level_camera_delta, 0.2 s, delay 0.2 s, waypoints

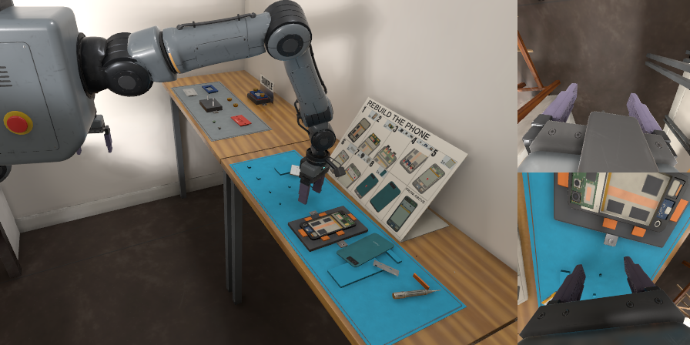R 182 700 953, -5 100 1, -63 -2 -78, 71. L -566 682 1167, 0 100 0, 98 0 18, 94. Base. Camera 1572, 2 55 84, 100 -3 0

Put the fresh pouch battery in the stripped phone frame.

R500500564501481502500 L500499500500500500500 B500500500
